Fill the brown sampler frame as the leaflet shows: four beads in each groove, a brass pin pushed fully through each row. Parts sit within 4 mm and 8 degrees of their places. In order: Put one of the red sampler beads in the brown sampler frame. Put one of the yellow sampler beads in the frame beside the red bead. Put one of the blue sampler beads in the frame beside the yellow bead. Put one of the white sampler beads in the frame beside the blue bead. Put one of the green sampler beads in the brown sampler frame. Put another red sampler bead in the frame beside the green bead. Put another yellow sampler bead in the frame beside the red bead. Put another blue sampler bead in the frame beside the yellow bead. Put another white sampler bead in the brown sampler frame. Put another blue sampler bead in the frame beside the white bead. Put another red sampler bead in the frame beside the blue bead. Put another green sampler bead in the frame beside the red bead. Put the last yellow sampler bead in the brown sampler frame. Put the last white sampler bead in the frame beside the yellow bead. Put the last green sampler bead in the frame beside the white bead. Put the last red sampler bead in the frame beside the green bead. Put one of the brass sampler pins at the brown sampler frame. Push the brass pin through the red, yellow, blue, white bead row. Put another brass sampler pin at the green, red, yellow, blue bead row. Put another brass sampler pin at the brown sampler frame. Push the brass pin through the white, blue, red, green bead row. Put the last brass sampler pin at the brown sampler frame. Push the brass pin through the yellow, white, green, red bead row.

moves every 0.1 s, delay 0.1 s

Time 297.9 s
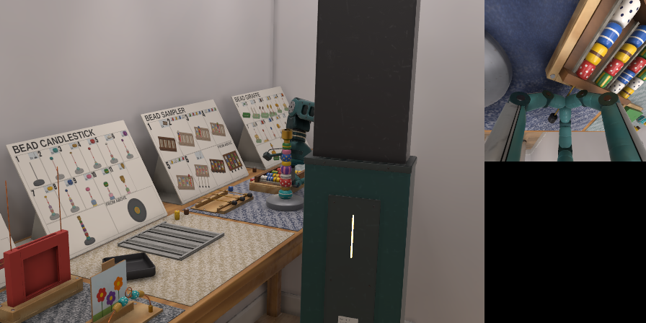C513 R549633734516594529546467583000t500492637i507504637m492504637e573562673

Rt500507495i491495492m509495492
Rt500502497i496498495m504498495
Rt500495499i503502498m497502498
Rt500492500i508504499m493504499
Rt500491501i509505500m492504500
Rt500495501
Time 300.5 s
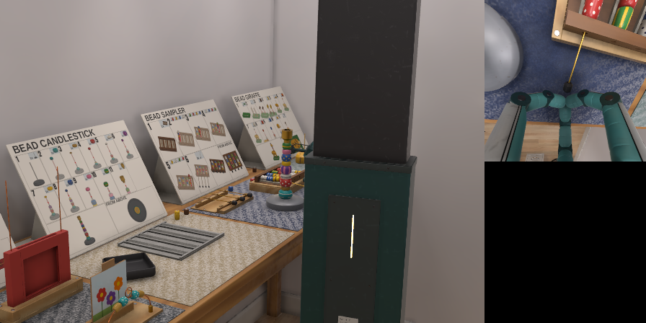C513 R562635725497599514575493566000t500492638i508505637m493504638e584566664

R496510503495513510500t500504497i496498497m506497496
R495503504496511509500
R497500503498506505500t500505497
hold
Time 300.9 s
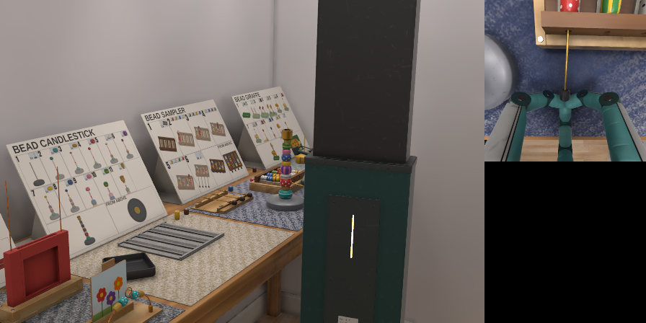C513 R561639727485599508585509552000t500492638i507504637m493504638e586565668

Rt500508494i492495494m510494492
Rt500513490i486492487m517490485
Rt500517486i481489482m521488479
R499499500
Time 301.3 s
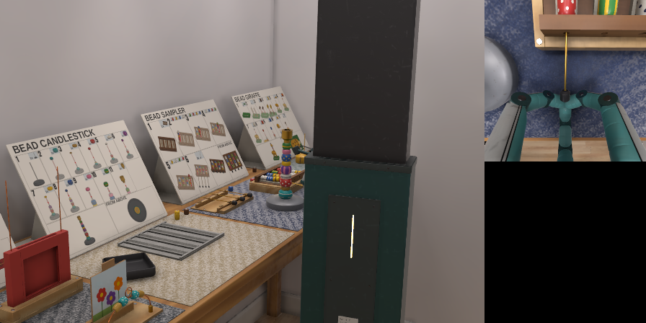C513 R561639727485599508585508552000t500494637i506504636m494503637e586565668

R498498500
R497497501
R496496501
R496496502
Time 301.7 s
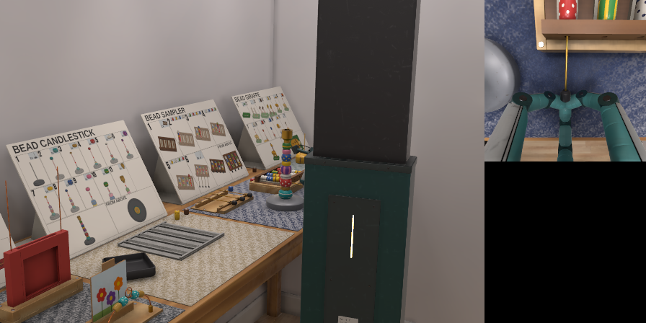C513 R560638727485599508585508552000t500494636i506503636m494503637e586565668

R496497502
R495498503
R495499503
R495500502
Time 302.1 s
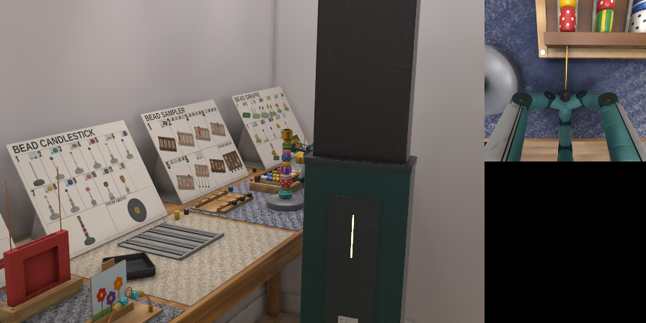C513 R558637728485599508585508552000t500494636i506503636m494503637e585564669

R495499502
R495499503t500514488
R495499503
R495499503
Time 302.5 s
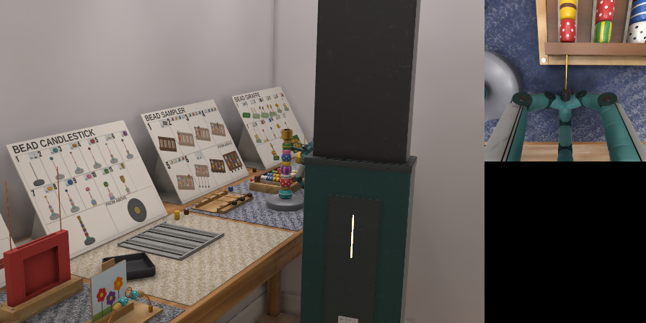C513 R556637729485599508585508552000t500494636i506503636m494503637e585564670

R495499503
R495500502
R495500502
R495499502
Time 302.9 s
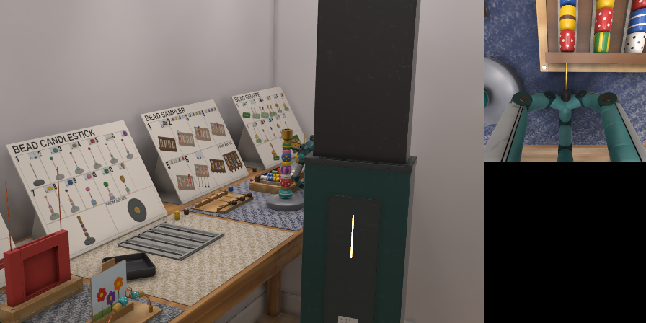C513 R553636730485599508585508552000t500494636i506503636m494503637e584563671

R495499503
R495500503t500512491i485491486m518490485
R495499503t500508494i490494491m513492490
R495499503i491495492m512493491
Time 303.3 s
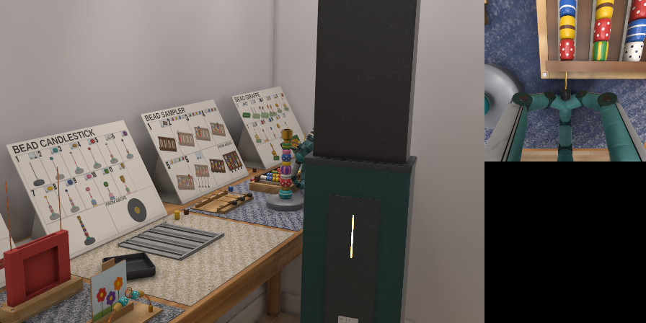C513 R551636732485599508585508552000t500494637i506503637m494503637e583563673

R495499503t500509493i489493490m514492489
R495499502t500511492i487492488m516491487
R495498502t500512490i485491486m517490484
R495498503t500514488i482490483m520489481
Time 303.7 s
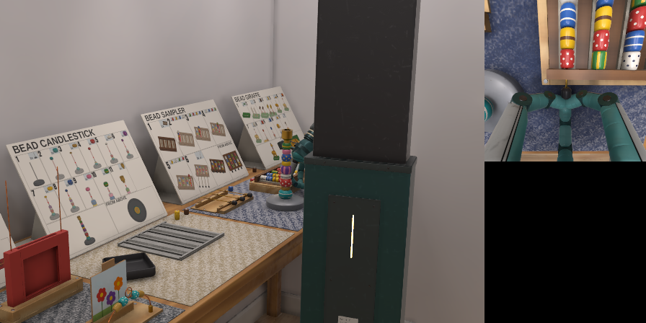C513 R549636733485599508585508552000t500494637i506504637m494503637e582562674

R495498503t500515488i482489482m520488480
R496498503t500512490i485491485m518490484
R496498502t500508493i490494490m512493489
R497499501t500504496i495497495m507496494
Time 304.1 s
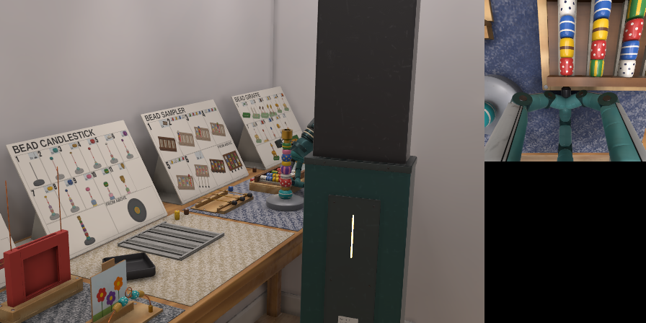C513 R547635734485599508585508552000t500494637i506504637m494503637e581561676

R498500501t500501498i499499498m503498497
Rt500501498
Rm503498497
hold
hold
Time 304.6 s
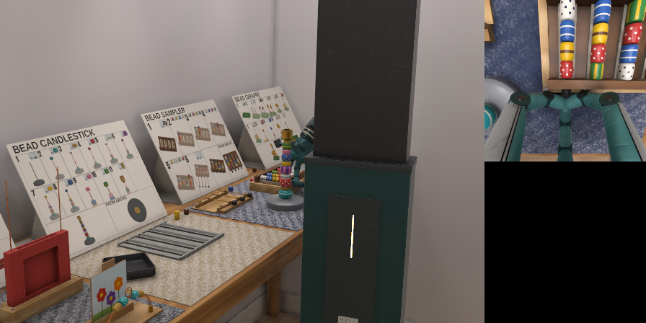C513 R546635734485599508585508552000t500492636i507504636m493504637e581561676

R505497497t500501499i499499499m502499498
R510494494t500496500i503502500m497501499
R507488495t500490500i507504500m492505499
R499482499500499500500t500489501i508505501m490506500
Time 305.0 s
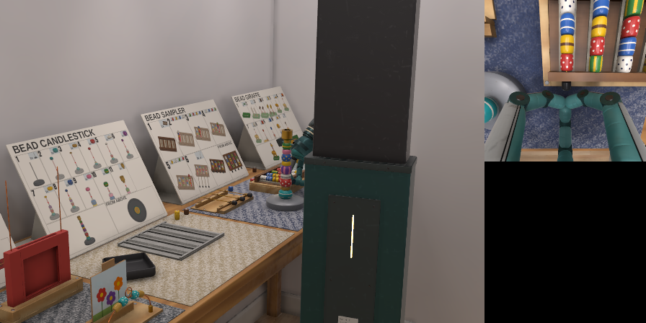C513 R549633733485599508585508552003t500490636i508505636m492505636e582562674

R482479502501496497500t500492500m492504500
R464480503503492493500t500497500
R451487501504489491500m499500500
R446495497505489491500t500501500
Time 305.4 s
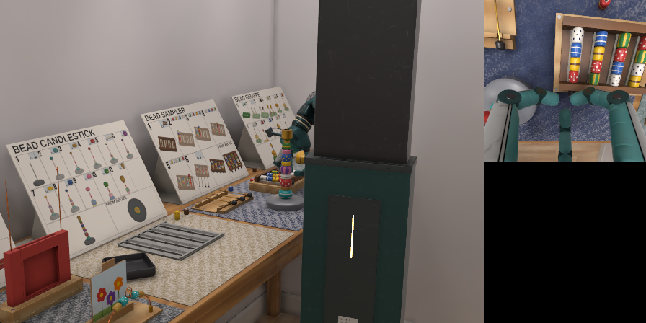C513 R536624734492599511579499561021t500481636i516509637m484509636e575561676

R446499488505489491500i500500499
R449499480504489492500t500501500m501499500
R452499472504490492500t500501500
R455499467505490492500t500501500i499500500
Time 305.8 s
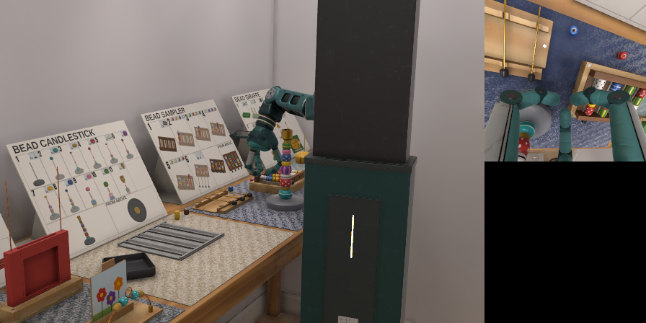C513 R516624728502599516569486571020t500482636i516509636m484509636e564558676

R457500464505489492500
R459501462504489492500
R461503461504489492500
R464507462504490493500
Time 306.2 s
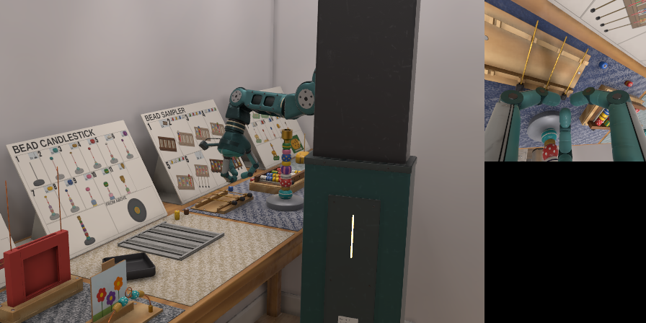C513 R498624712512596524554473580018t500483636i515509636m485509636e552555671

R474514472502494496500
R485520484
R494518494
R498511499
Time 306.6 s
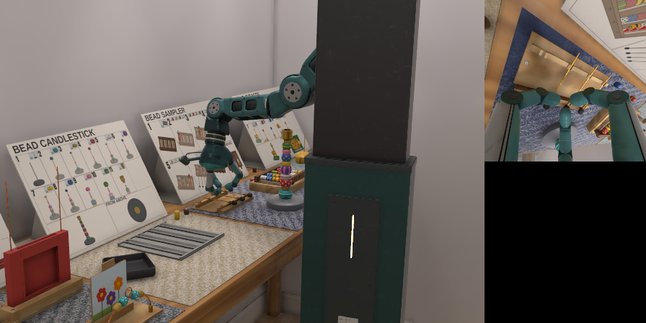C513 R488631702516595528546467583018t500483636i515509636m485509636e541550668

R500505500
hold
hold
hold
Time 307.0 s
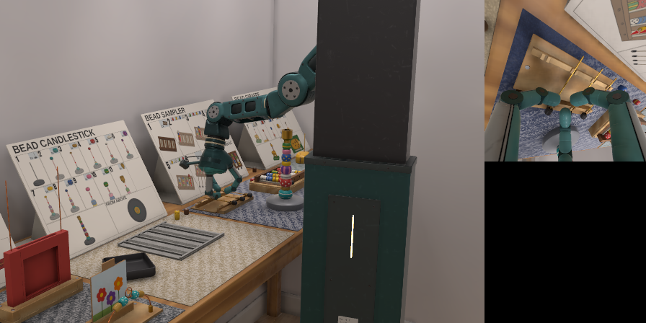C513 R488633702515595528546468583018t500483636i515509636m485509636e540549668

hold
R502505498
R504509496
R503510497
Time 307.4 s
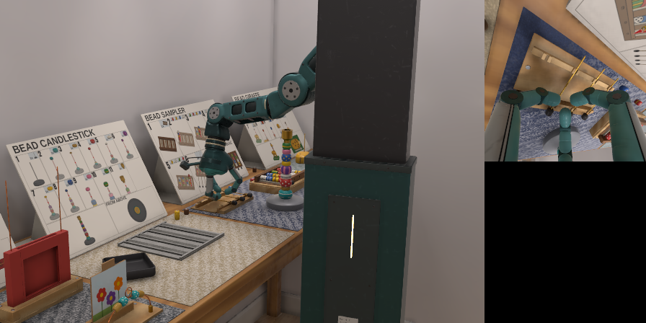C513 R488634701515595528546468583018t500483636i515509636m485509636e540549668

R501509499
R501506501
R501504501
hold
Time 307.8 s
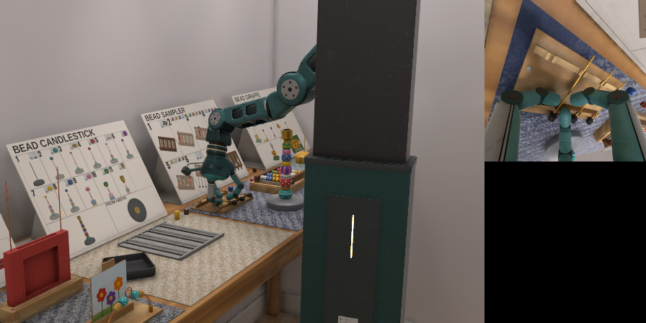C513 R489638701515595528546468583018t500483636i515509636m485509636e539549668

hold
hold
R500500500t500505500i496498500m504498500
hold
Ri496498500m504498500
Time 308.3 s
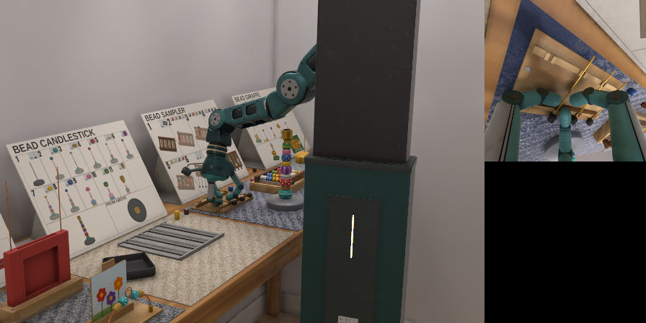C513 R489638701515595528546468583015t500485636i514508636m486508636e539548669

Rt500504500i496497500m504498500
Rt500504500i496498500m504498500
Rt500504500i496498500m504498500
Rt500505500i496497500m504498500
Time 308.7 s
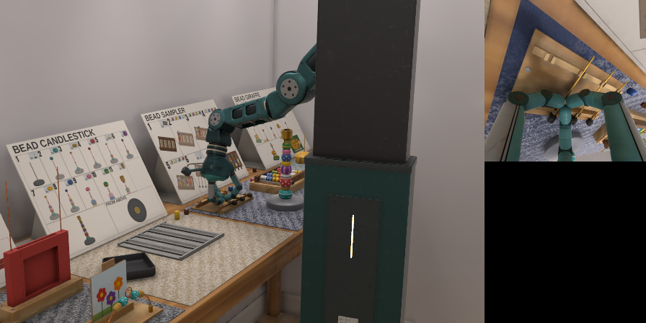C513 R489638701515595528546468583004t500490637i509505637m491505637e539548669

Rt500500499i500500499m504497500
Rt500501499i499499499m501499499
Rt500504497i496497496m504498496
Rt500506496i492496495m506496494
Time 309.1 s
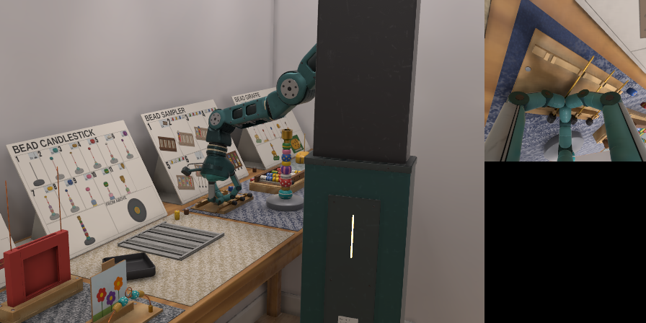C513 R489638701515595528546468583002t500490637i508505637m493504637e539548669

Rt500508495i491495493m508495492
R500494500
R500484500t500506496i493496495m506496494
R501475500t500504497i495497497m504498496
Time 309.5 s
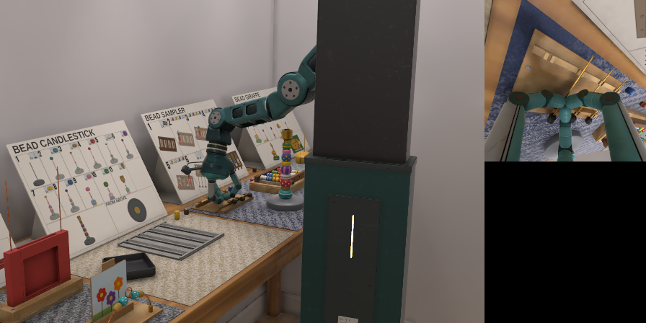C513 R489636701515595528546468583002t500490637i508504636m493504637e539549668

R505472499
R509473499
R515477498501500499500
R517484498
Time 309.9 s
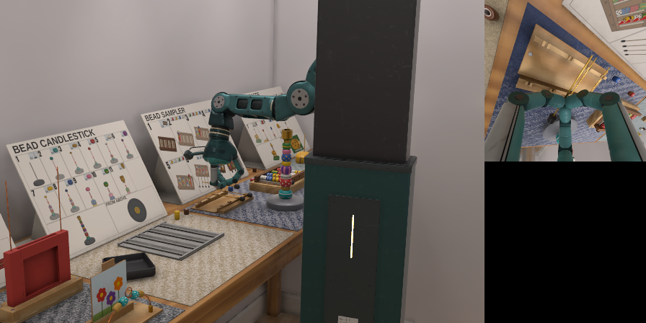C513 R491624701515595528546468583002t500490637i507504636m493504637e546554665

R514490498500501499500
R509495499
hold
R501500500
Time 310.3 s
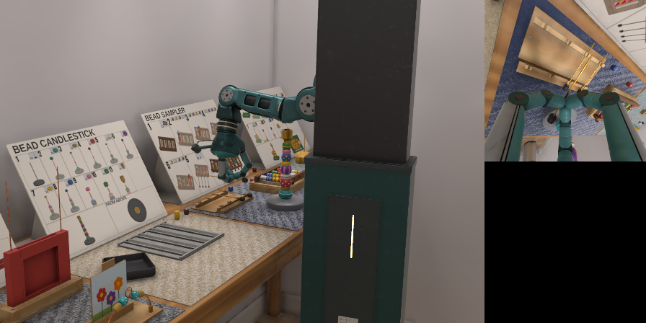C513 R497620700516595528546468582002t500490637i507504636m493504637e551558662

hold
hold
B503500500
B513500500
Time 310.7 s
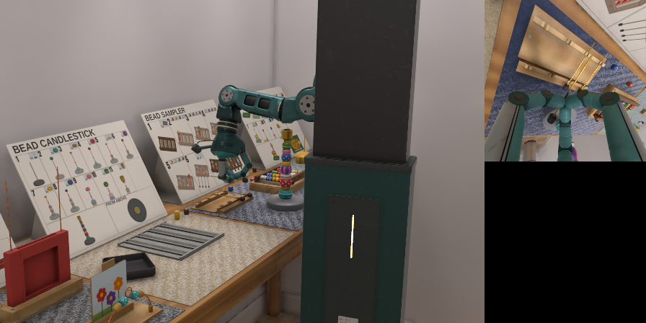C513 R497620700516595529546467582002t500490637i507504636m493504637e551558663

B526500500
B539500500
B550500500
B557500501
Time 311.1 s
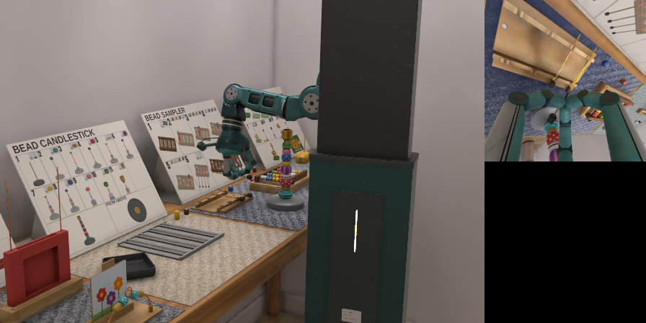C513 R502620714516594529546467582002t500490637i507504636m493504637e557558677

B561500501
B561500501
B558500501
B551500501
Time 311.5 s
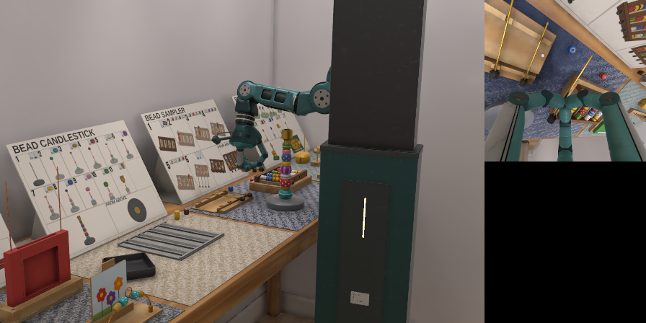C513 R511620737516595528546468583002t500490637i507504636m493504637e564558696

B541500501
B529500500
B516500500
hold
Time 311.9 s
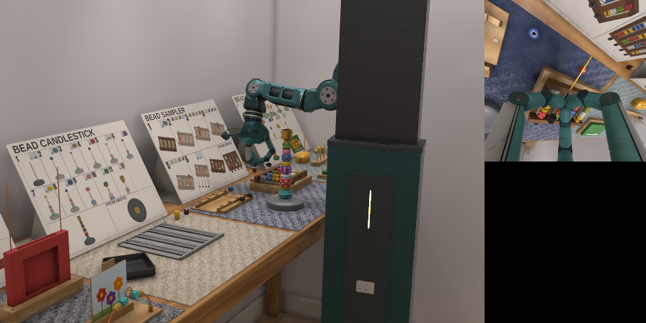C513 R517621752516595528546468583002t500490637i507504636m493504637e570558713

hold
hold
hold
hold
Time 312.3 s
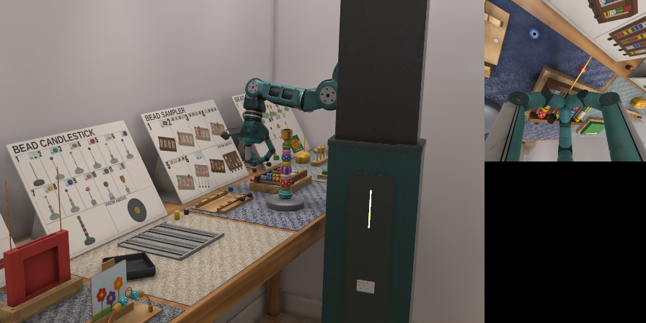C513 R516620751516594529546467583002t500490637i507504636m493504637e571558714

R509501500
R518502498
R528503495
R537504494
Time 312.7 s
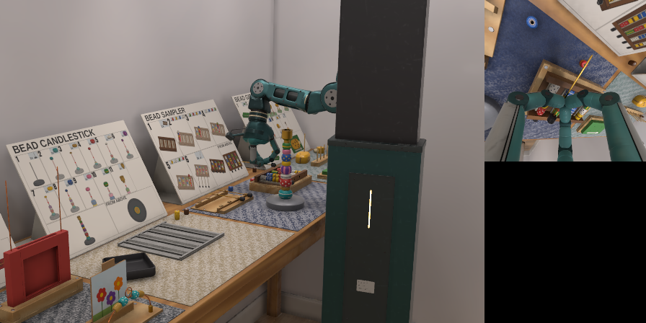C513 R523621751516595528546468583002t500490637i507504636m493504637e577562712

R545505494
R547505495
R540505495
R531504496
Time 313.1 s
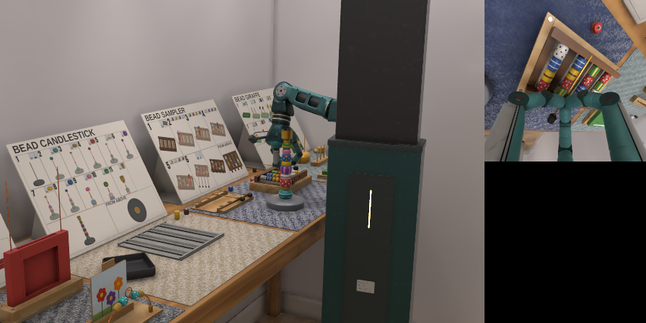C513 R540623748515595528546468583002t500490637i507504636m493504637e589566706

R520502497
R510501498
hold
hold
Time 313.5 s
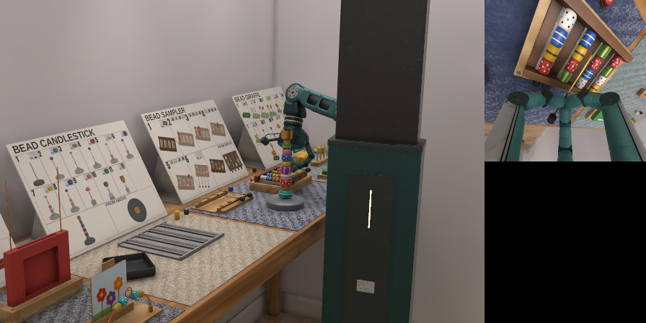C513 R548624747515595529546468583002t500490637i507504636m493504637e596568701

hold
R500500500
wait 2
R507500497i496497497m503497497
R514501492i496497497m503497497
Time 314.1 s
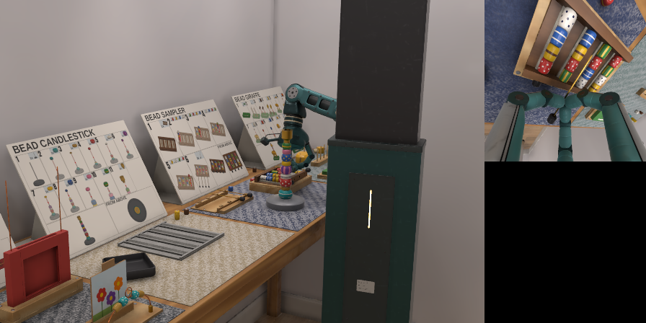C513 R548624747516595529546467583002t500490637i507504636m493504637e596568701

R524502486i496497497m503497497
R531502483i496497497m503497497
R535504480i496497497m503497497
R534508480i496497497m503497497
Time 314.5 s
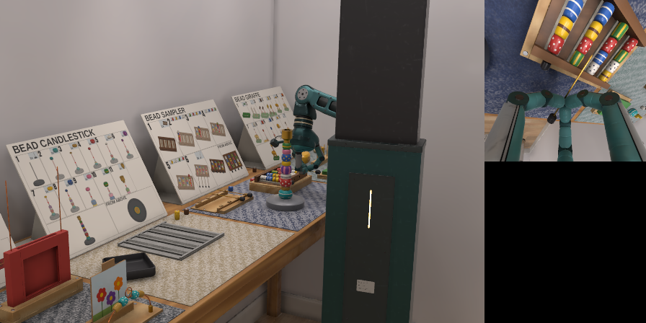C513 R557624742516595528546468583002t500490637i507504636m493504637e604569694

R521516488i496497497m503497497
R507521497i496497497m503497497
R498517501i496497497m503497497
R496509502i496497497m503497497
